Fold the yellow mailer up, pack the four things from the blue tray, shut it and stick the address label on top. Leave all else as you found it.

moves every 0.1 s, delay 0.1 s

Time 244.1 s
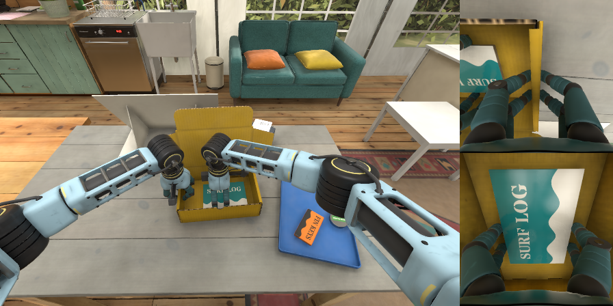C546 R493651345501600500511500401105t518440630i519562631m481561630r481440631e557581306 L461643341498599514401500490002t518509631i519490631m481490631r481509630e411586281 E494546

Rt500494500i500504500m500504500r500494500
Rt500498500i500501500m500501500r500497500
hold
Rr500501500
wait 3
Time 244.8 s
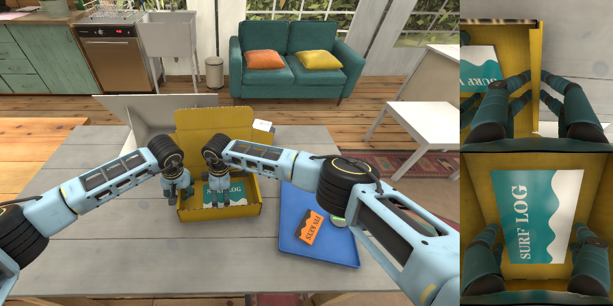C546 R493651345501600500511500401112t518435631i519566631m481565631r481435631e557581306 L461643342498599514401500490002t518509631i519490631m481490631r481509630e411586281 E494546

hold
R501479501t500501500i500499500m500499500r500501500
R502456501
R504437501i500499500
R509434501499499500500t500507500i500494500m500493500r500506500
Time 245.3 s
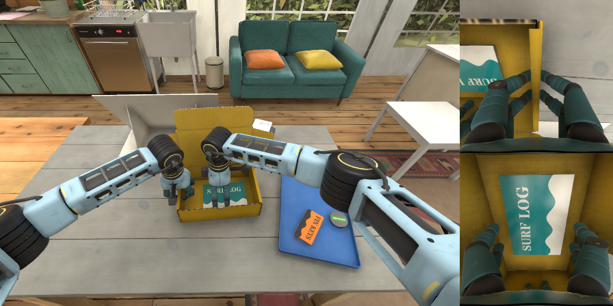C546 R493640345500600501511500401112t518436631i519565631m481565631r481436631e561576308 L461643341498599514401500490002t518509631i519490631m481490631r481509630e411586281 E494546

R528449502499496500500t500513500i500488500m500487500r500513500
R549469502499493500500t500513500i500488500m500487500r500512500
R565486503499491500500t500513500i500488500m500488500r500512500
R572495502499490500500t500506500i500490500m500494500r500505500
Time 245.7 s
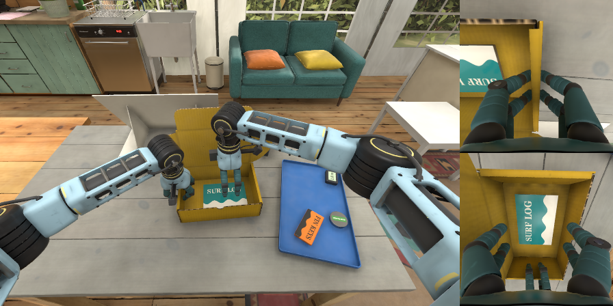C546 R506626345500600501517501401085t518451631i519552631m481551631r481449631e574571309 L462643342498599514401500490002t518509631i519490631m481490631r481509630e411586281 E494546

R574498502499489500500t500505500i500495500m500494500r500505500
R574499501499489500500t500501500i500500499m500499500r500501500
R573500497499488499500t500506500i500494500m500492500r500507500
R572501491499485499500t500501500i500497500m500498500r500503500
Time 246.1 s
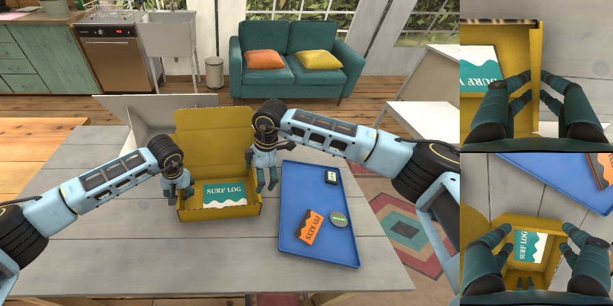C546 R530625345500600501529501404075t518456631i519547631m481546631r481453631e594569302 L461643341498599514401500490002t518509631i519490631m481490631r481509630e411586281 E494546

R567504478499479499500i500498500
R560507466499472500500
R552515456499468500500
R546524451499467499500
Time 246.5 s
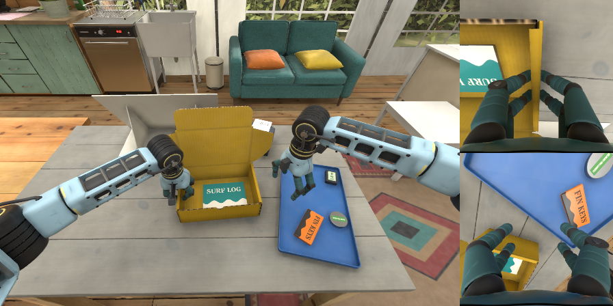C546 R550627336500600501554501416072t518456631i519544631m481544631r481455631e611567289 L461643342498599514401500490002t518509631i519490631m481490631r481509630e411586281 E494546

R541533451499469499500
R536538454498472499500
R525530468498481500500
R514517483
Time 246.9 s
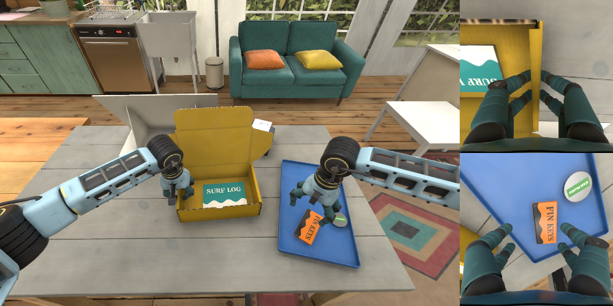C546 R562637321501600501578500438072t518456631i519544631m481545631r481455631e621567276 L461643342498599514401500490002t518509631i519490631m481490631r481509630e411586282 E494546

hold
hold
hold
R502519503500500500500
R502534503
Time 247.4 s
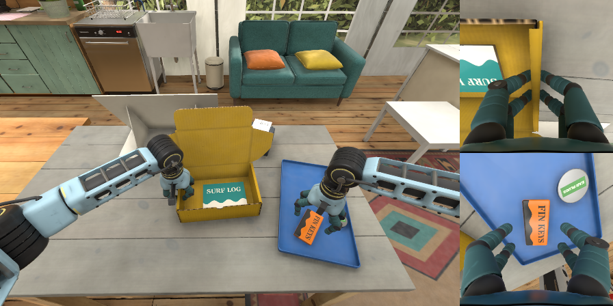C546 R563638319500600500580500440072t518456631i519544631m481545631r481455631e622567274 L461643342498599514401500489002t518509631i519490631m481490631r481509630e411586282 E494546

R502541502
R501536501
R501524501
hold
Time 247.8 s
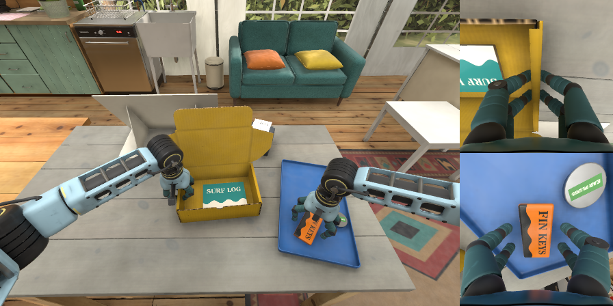C546 R563650320500600500580499440073t518456631i519544631m481545631r481455631e620571276 L461643342498599514401500489002t518509631i519490631m481490631r481509630e411586281 E494546

hold
Rt500506500i500495500m500495500r500505500
hold
Rt500506500i500494500m500494500
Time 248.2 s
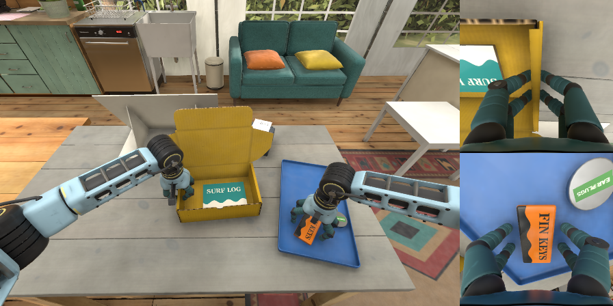C546 R563651320500600500580500440069t518458631i519543631m481544631r481456631e620571276 L461643342498599514401500489002t518509631i519490631m481490631r481509630e411586282 E494546

Rt500506500i500494500m500494500r500506500
Rm500494500
Rt500505500i500495500m500494500r500506500
Rt500505500i500495500m500495500r500505500
Rt500505500i500495500m500495500r500505500
Rt500505500i500495500m500495500r500505500
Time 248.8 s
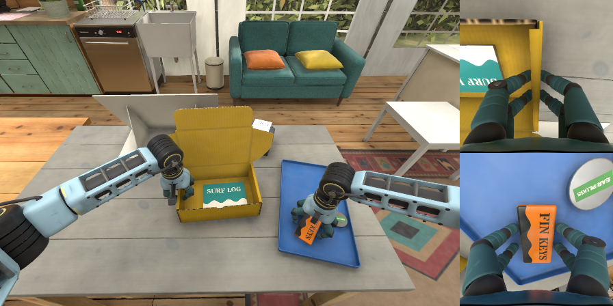C546 R563651320500600500580500440054t518466631i519536631m481537631r481463631e620571276 L461643342498599514401500489002t518509631i519490631m481490631r481509630e411586282 E494546

Rt500505500i500495500m500495500r500505500
Rt500500501i500500501m500495500r500505500
R502505501t500499500m500500501r500505500
Rt500504500i500494500m500495500r500504500
Rt500511498i500483497m500484498r500514498
Rt500518496i500474494m500475494r500524495
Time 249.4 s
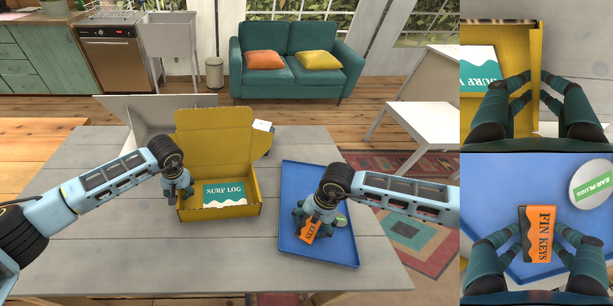C546 R563651320500600500580500440050t518468631i519534631m481534631r481467631e620571276 L461643342498599514401500489002t518509631i519490631m481490631r481509630e411586282 E494546

Rt500518496i500473493m500473493r500525494
Rt500517496
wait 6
Lt501477487m500538471
hold
hold
R501483503
R500463505500501500500
R497453509500510500500e503483501
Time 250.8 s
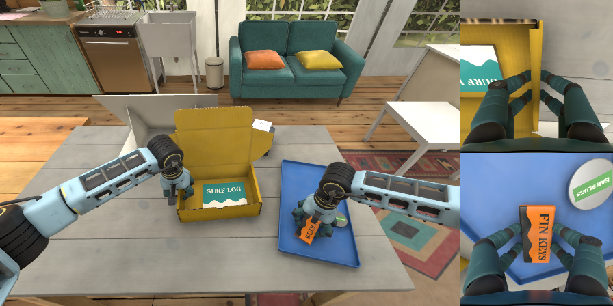C546 R563648320500600500580500440045t518470630i519531631m481531631r481470631e621569275 L461643342498599514401500490002t519509631i519490631m481490631r481509630e411586282 E494546

R494458512500521500500
R492470515499533500500
R490478517499540500500
R489484518499544500500
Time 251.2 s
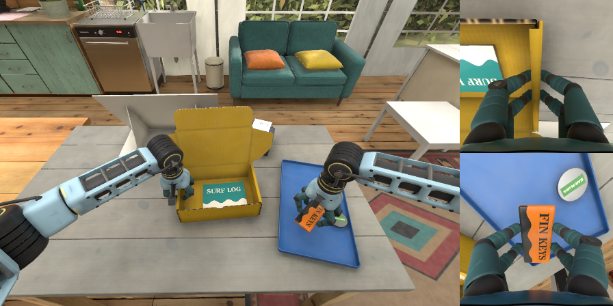C546 R561635323500600500563500422045t518470630i519531631m481531631r481470631e620566278 L461643342498599514401500490002t519509631i519490631m481490631r481509630e411586282 E494546

R487486519500545500500
R486488520500545500500
R486490521500544500500
R486491522500544500500
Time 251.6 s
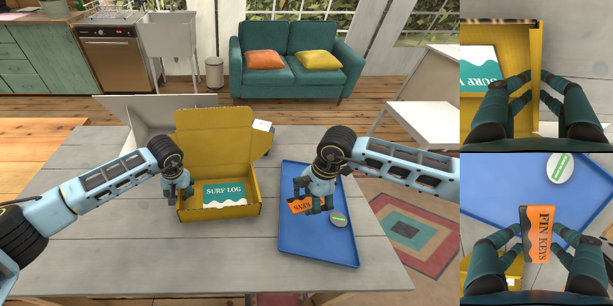C546 R557630329500600500516500401045t518470630i519531631m481531631r481470631e616567283 L461643342498599514401500490002t519509631i519490631m481490631r481509630e411586281 E494546

R485493522500545500500
R485495522500545500500e483499520
R484496522500545500500
R484498522500545500500
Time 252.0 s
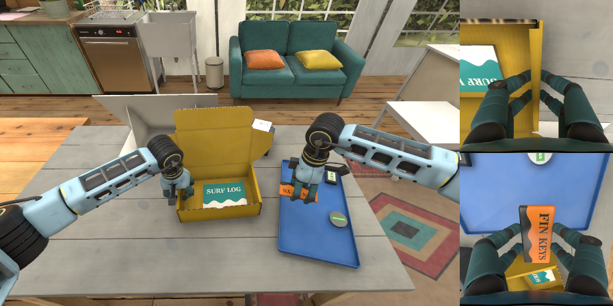C546 R551627336500600499465499406045t518470630i519531631m481531631r481470631e610568290 L461643342498599514401500490002t519509631i519490631m481490631r481509630e411586281 E494546

R483499522501545500500
R481500521501545500500
R478500520501544500500
R470501518500540501500
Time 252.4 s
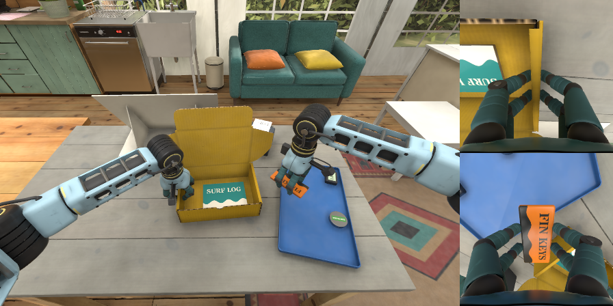C546 R545626343500600500423500437045t518470630i519531631m481531631r481470631e604569295 L461643342498599514401500490002t519509631i519490631m481490631r481509630e411586281 E494546

R461501516500535501500
R449502511500527500500
R440502507501520500500
R434502503501515500500
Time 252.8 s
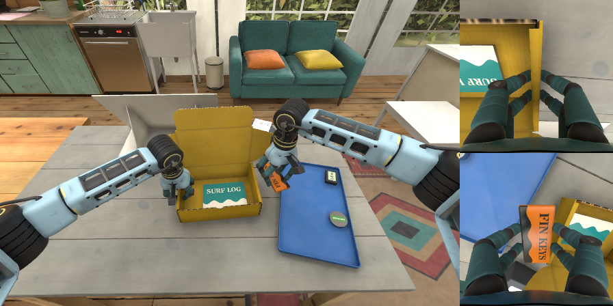C546 R532626347500600499404500471045t518470630i519531631m481531631r481470631e591571303 L461643341498599514401500490002t519509631i519490631m481490631r481509630e411586281 E494546

R434504501501513501500
R440514500500511501500
R450527500500508501500
R468544500500505500500
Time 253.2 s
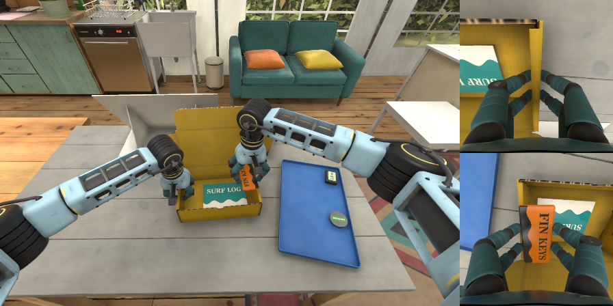C546 R511628347500600499401500486045t518470630i519531631m481531631r481470631e575574308 L461643341498599514401500490002t519509631i519490631m481490631r481509630e411586281 E494546

R484556500
R496556500
R501548501501500501500t500512498i500481496m500482496r500517496
R501531501t500504499i500494499m500494499r500506499
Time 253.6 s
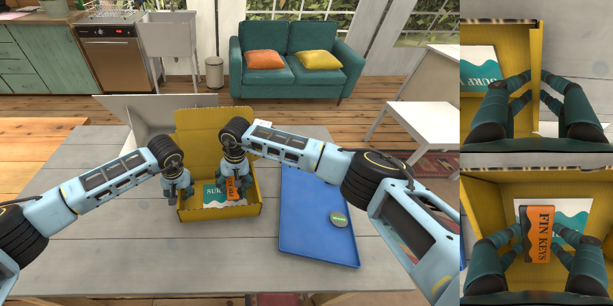C546 R504644347500600499401500489045t518470630i519531631m481531631r481470631e568580306 L461643341498599514401500490002t519509631i519490631m481490631r481509630e411586281 E494546

R502517501t500499500i500501500m500501500r500499500
Rt500497500i500503500m500503500r500497500
Rt500495500i500504500m500504500r500495500
Rt500491500i500508500m500508500r500491500
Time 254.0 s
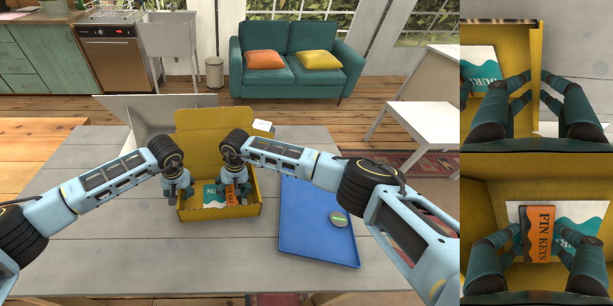C546 R504649347500600500401500489051t518467631i519535631m481534631r481467631e568582306 L461643342498599514401500490002t519509631i519490631m481490631r481509630e411586282 E494546

Rt500491500i500508500m500508500r500491500
Rt500492500i500508500m500505500r500491500 Lt499477487r500463471
Ri500506500r500493500
Rt500501500r500497500
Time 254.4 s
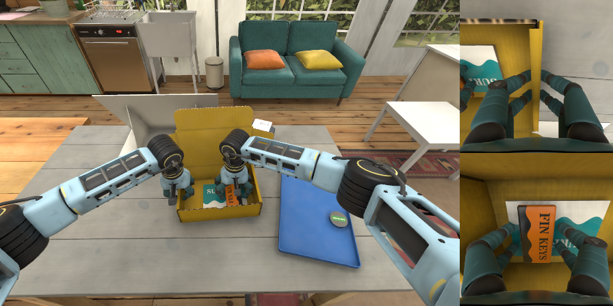C546 R504649347500600500401500489068t518457631i519542631m481541631r481458631e568582306 L461643342498599514401500490002t518509631i519490631m481490631r481509630e411586282 E494546

Rr500502500
Ri500501500
Ri500498500m500499500
Rt500505500i500493500m500493500r500506500
Rt500508500i500487500m500487500r500511500
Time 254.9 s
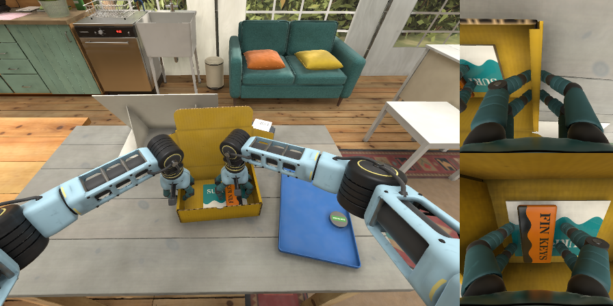C546 R504649347499600500401499489067t518460631i519543631m481541631r481460631e569582306 L461643342498599514401500489002t518509631i519490631m481490631r481509630e411586281 E494546

Rt500508500i500487500r500512500
Rt500505500i500493500m500492500r500507500
Rt500502500i500499500m500498500r500503500
Rt501500500i500503500m500501500r500501500
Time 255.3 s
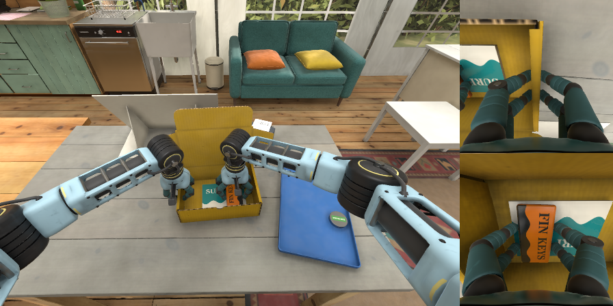C546 R504649347499600500401499489055t519464631i519535631m481533631r481464631e569582306 L461643342498599514401500489002t518509631i519490631m481490631r481509630e411586282 E494546

Rt500499500i500504500m500502500r500499500
Rm500503500
R500491501i500501500m500502500
R501469501t500501500i500498500m500499500r500501500
R504448501t500498500i500501500m500502500r500498500
R510438501500498500500t500493500i500507500m500509500r500493500
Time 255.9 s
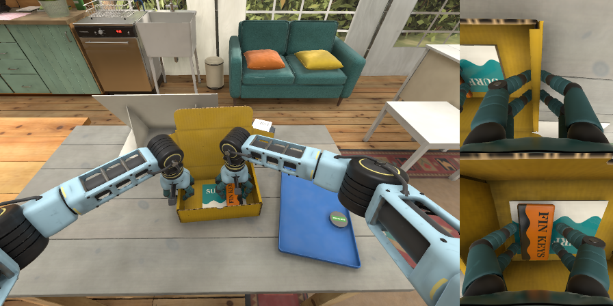C546 R504643347499600500401499489057t518463631i519536631m481534631r481463631e571579307 L461643341498599514401500489002t518509631i519490631m481490631r481509630e411586281 E494546

R524446501500495500500
R543465500499489499500
R559483500499485499500r500498500
R569493500499483499500m500502500
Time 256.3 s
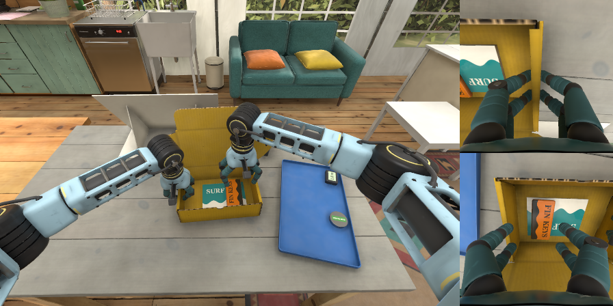C546 R513627346500600501402500482070t518457631i519543631m481542631r481457631e582573306 L461643342498599514401500489002t518509631i519490631m481490631r481509630e411586281 E494546

R571497501499482500500
R572499503499481500500
R572501507499479500500
R571503512499476499500
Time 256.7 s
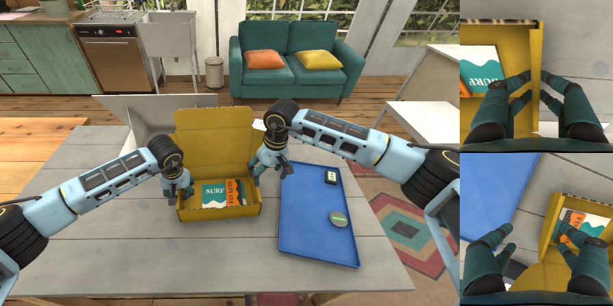C546 R536625347499600501408499462071t518457631i519543631m481543631r481457631e599571299 L461643342498599514401500489002t518509631i519490631m481490631r481509630e411586281 E494546

R570504517499473499500
R569506521500471499500
R568508523500471500500e519491485
R567512524500471499500e513492490
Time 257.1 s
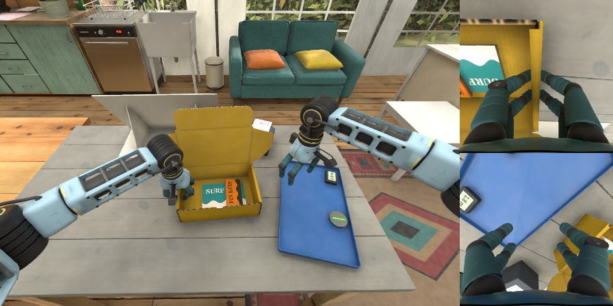C546 R559626352499600500424499435071t518457631i519543631m481543631r481457631e607569292 L461643342498599514401500489002t518509631i519490631m481490631r481509630e411586281 E494546

R566517524500472499500
R564522524500474499500
R564527524501475499500
R563530524501476499500
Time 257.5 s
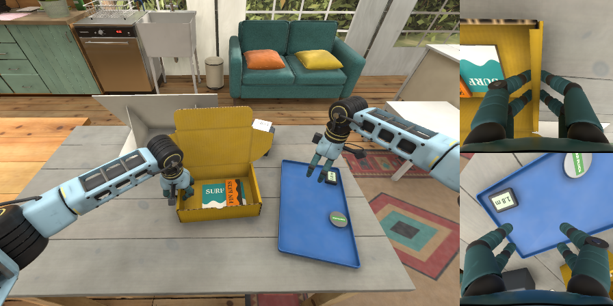C546 R580631360499600499448499415071t518457631i519543631m481543631r481457631e609569291 L461643342498599514401500489002t518509631i519490631m481490631r481509630e411586281 E494546

R552526520501480499500
R533517513501487499500
hold
hold
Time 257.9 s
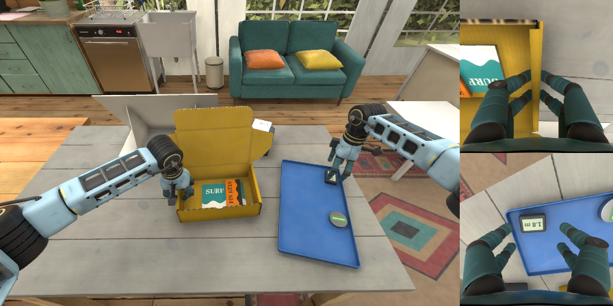C546 R596638365499600499467499406071t518457631i519543631m481543631r481457631e606570293 L461643341498599514401500489002t518509631i519490631m481490631r481509630e410586281 E494546

hold
hold
R501503503
hold
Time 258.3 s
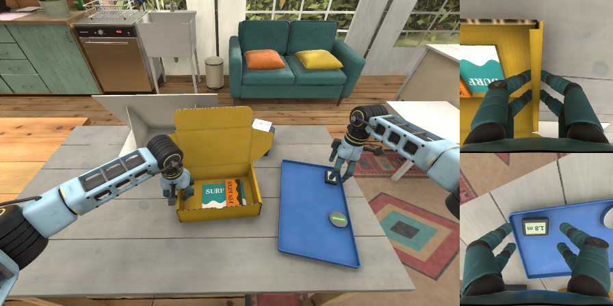C546 R596638365500600500468500405071t518457631i519543631m481543631r481457631e606571293 L461643342498599514401500489002t518509631i519490631m481490631r481509630e411586281 E494546

R500510503500499500500
R500523503500497500500
R500531502
R501531502
R501526502500499500500
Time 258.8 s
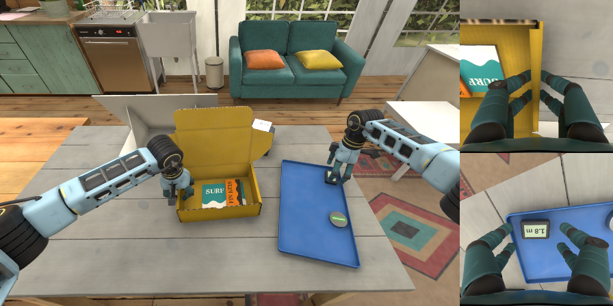C546 R596645365500600500470500405071t518457631i519543631m481543631r481457631e604573293 L461643341498599514401500489002t518509631i519490631m481490631r481509630e411586281 E494546

R501522503
R501517503
hold
R501506503
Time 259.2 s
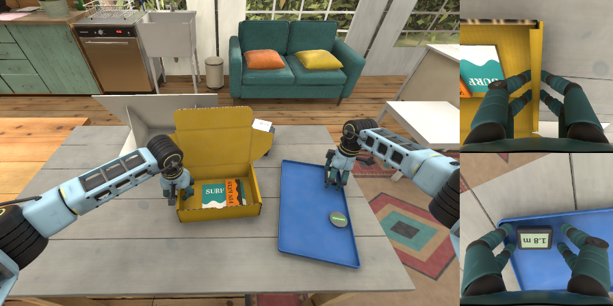C546 R596651365500600500470500404071t518457631i519543631m481543631r481457631e603576294 L461643342498599514401500489002t518509631i519490631m481490631r481509630e411586281 E494546

hold
Rt500505500i500494500m500494500r500505500
hold
Rt500505500 Lt501477488
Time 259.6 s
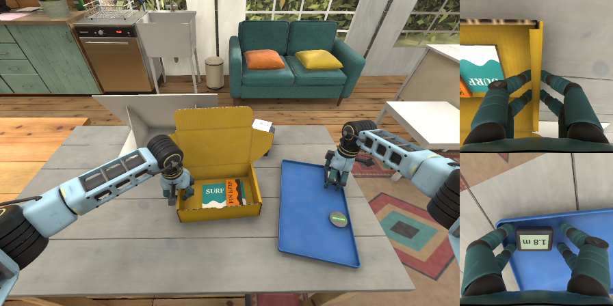C546 R596651365500600500470500404065t518460631i519541631m481541631r481459631e603576294 L461643342498599514401500489002t518509631i519490631m481490631r481509630e411586282 E494546

Rt500505500i500494500m500494500r500505500
Rt500505500r500505500
Rt500505500i500495500m500495500r500505500
Rt500505500i500495500m500495500r500505500
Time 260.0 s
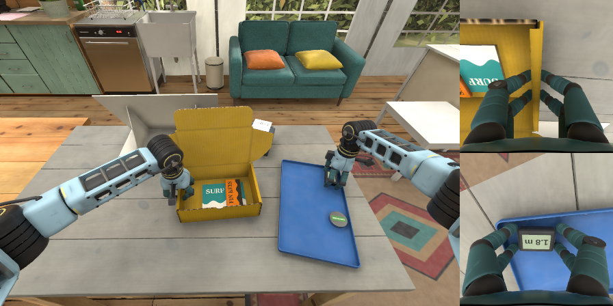C546 R596651365500600500470500404056t518465631i519537631m481537631r481463631e603576294 L461643342498599514401500489003t519509631i519490631m481490631r481509630e411586282 E494546

Rt500499500i500499500m500495500r500505500
Rt500499500m500500501r500505500
Rt500504500i500494500m500494500r500506500
Rt500512499i500483498m500483498r500516498
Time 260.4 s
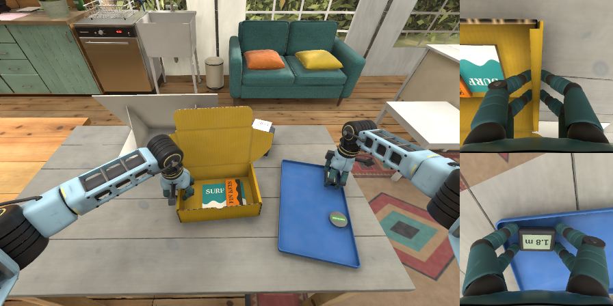C546 R596651365500600500470500404055t518465631i519536631m481536631r481465631e603576294 L461643342498599514401500489003t519509631i519490631m481490631r481509630e411586282 E494546

Rt500518496i500474494m500473494r500526494
Rt500518495i500474493m500471492r500528492
Ri500474493
Rt500517496m500472493r500526493
hold
Ri500473493
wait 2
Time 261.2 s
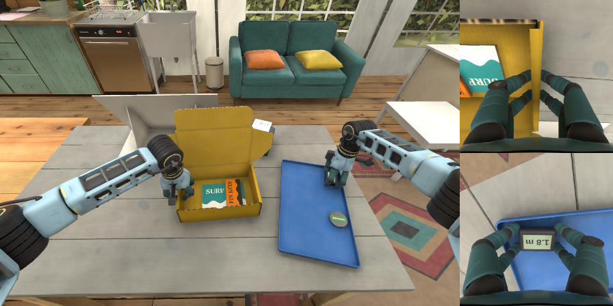C546 R596651365500600500471500404051t518468630i519535631m481535631r481467631e603576294 L461643342498599514401500489003t519509631i519490631m481490631r481509630e411586282 E494546

R501482503
R497461502499499500500
R483448498500496500500
R468451492499493500500
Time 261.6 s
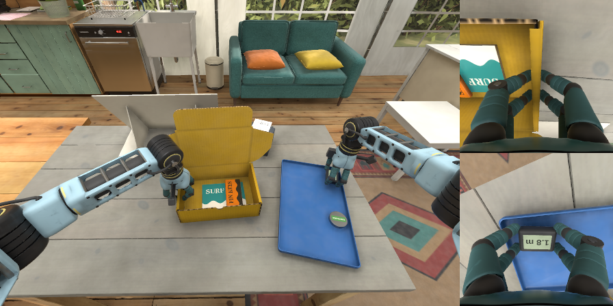C546 R595644365500600500471500404050t518468630i519534631m481535631r481467631e606572293 L461643341498599514401500489003t519509631i519490631m481490631r481509630e410586281 E494546

R453462486499489500500
R445471484499487500500
R439479482499487501500
R436484481499487501500
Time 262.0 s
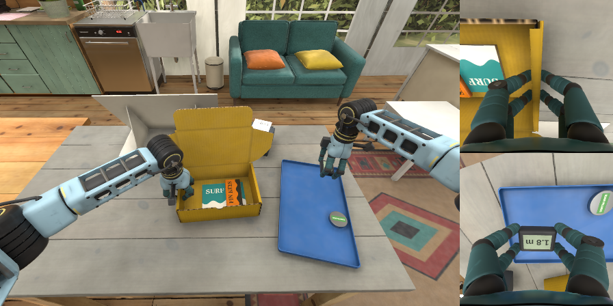C546 R579630360501600501483501402051t518468630i519535631m481535631r481467631e608568291 L461643342498599514401500489003t519509631i519490631m481490631r481509630e411586281 E494546

R435489480499487501500
R434493480499487501500e487498512
R433496481499488501500e482497516
R432498483499488501500e475499520
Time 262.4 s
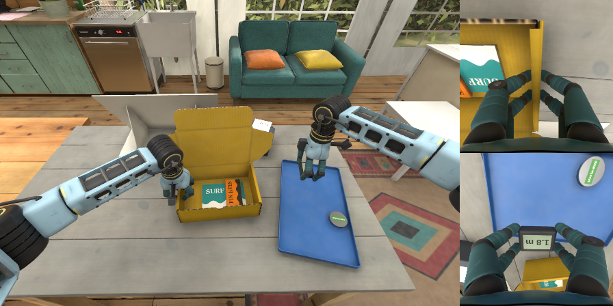C546 R558626353501600500497500400052t518468630i519536631m481535631r481467631e605568295 L461643342498599514401500489003t519509631i519490631m481490631r481509630e411586281 E494546

R432500486499491500500
R432501489499494500500
R432502493500497501500
R431502495500498501500
